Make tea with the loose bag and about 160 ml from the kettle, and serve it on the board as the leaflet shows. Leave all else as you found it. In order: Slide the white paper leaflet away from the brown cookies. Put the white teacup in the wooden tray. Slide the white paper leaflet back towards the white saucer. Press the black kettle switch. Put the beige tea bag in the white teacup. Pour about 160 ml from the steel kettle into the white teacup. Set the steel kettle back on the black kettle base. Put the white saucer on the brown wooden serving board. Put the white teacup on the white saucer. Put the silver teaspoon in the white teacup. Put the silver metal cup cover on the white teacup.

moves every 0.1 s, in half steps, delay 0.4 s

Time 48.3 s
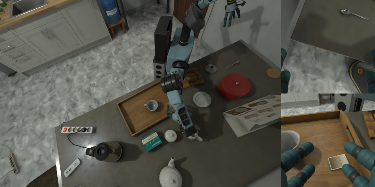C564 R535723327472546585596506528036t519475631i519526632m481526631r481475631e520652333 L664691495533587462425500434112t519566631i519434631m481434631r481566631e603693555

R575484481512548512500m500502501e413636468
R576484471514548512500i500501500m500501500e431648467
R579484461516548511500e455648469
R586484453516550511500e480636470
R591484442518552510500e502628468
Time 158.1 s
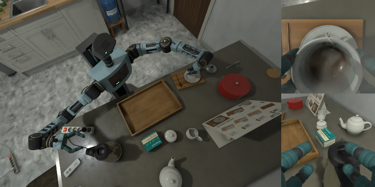C564 R390677263593537500500499400045t519470631i519531631m481530631r481470631e329714312 L583728404494597524597500524069t519542631i519456631m481456631r481542631e525682436

hold
hold
hold
hold
hold
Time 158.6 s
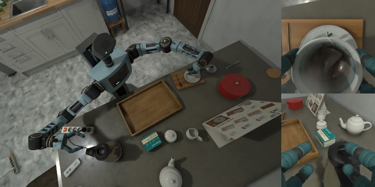C564 R390677263593537500500499400045t519470631i519531631m481530631r481470631e329714312 L583728404494597524597500524069t519542631i519456631m481456631r481542631e525682436

L498504501
L497512502
L498526504
L498538504498498501500
L498542504
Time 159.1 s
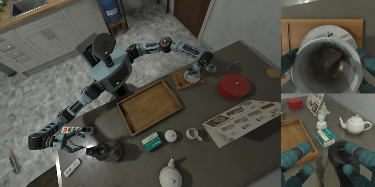C564 R390677263593537500500499400045t519470631i519531631m481530631r481470631e329714312 L583728404494597524597500524069t519542631i519456631m481456631r481542631e525682436

L499542503
L498534504
L498528504
L498518501
L498512501
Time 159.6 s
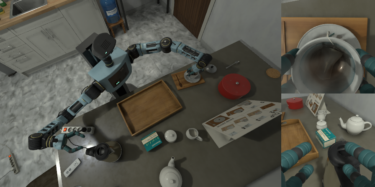C564 R390677263593537500500499400045t519470631i519531631m481530631r481470631e329714312 L582735404494597524597500525069t519542631i519456631m481456631r481542631e525684438

hold
hold
hold
hold
hold
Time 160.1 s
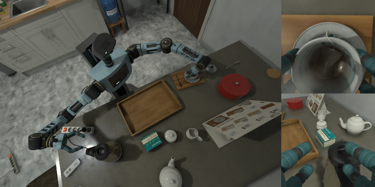C564 R390677263593537500500499400045t519470631i519531631m481530631r481470631e329714312 L582739404494597524597500525069t519542631i519456631m481456631r481542631e526686439

hold
hold
hold
hold
Li501535494m501535494r501464492
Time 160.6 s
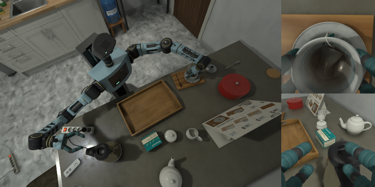C564 R390677263593537500500499400045t519470631i519531631m481530631r481470631e329714312 L582739404494597523597500525069t519542631i519456631m481456631r481542631e526686439

Li501535494m501535494r501464492
Li501535494m501535494r501464492
Lt500490500i501518499m501518499r501481498
Lt500501500i500501500m500500499r500500501
Lt500502500i500498500m500498500r500502500
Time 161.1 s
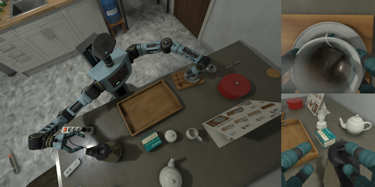C564 R390677263593537500500499400045t519470631i519531631m481530631r481470631e329714312 L582739404494597523597500525069t519542631i519456631m481456631r481542631e526686439

Lt500503500i500496500m500496500r500504500
L499500503t500510500i500491500m500490500r500510499
Lt500518500i500483500m500484500r500516500
Lt499513500i500488500m500490500r500512500
Lt499505500i500495500
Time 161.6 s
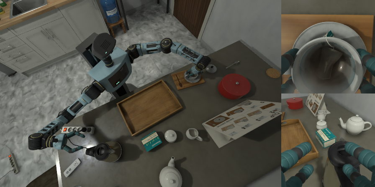C564 R390677263593537500500499400045t519470631i519531631m481530631r481470631e329714312 L582739404494597523597500525077t519546631i519452631m481453631r481546631e526686439

hold
Lt500499500
hold
hold
L498498501
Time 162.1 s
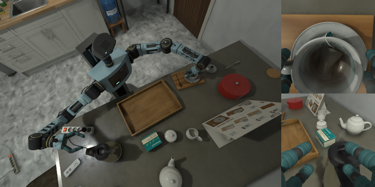C564 R390677263593537500500499400045t519470631i519531631m481530631r481470631e329714312 L582739404494597523597500525103t518560631i519440631m481441631r481559631e526686439

hold
hold
hold
hold
hold
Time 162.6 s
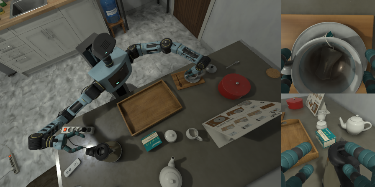C564 R390677263593537500500499400045t519470631i519531631m481530631r481470631e329714312 L582739404494597523597500525102t518559631i519440631m481441631r481559631e526686439

hold
hold
L499494503
L499486503
L498472501
